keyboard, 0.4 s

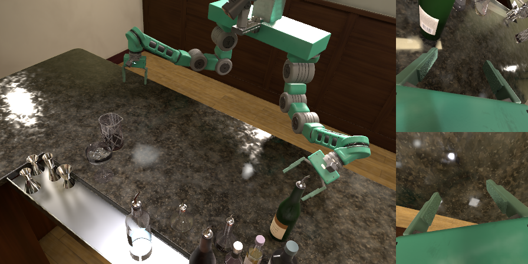R -281 901 1436, -6 99 -9, -100 -6 -1, 104. L 412 837 706, -78 59 -23, -49 -32 81, 104. Base. Camera 954, 5 66 75, 100 -7 0

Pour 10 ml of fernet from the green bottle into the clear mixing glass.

L> d32 r7 s62 k14 e4 j8
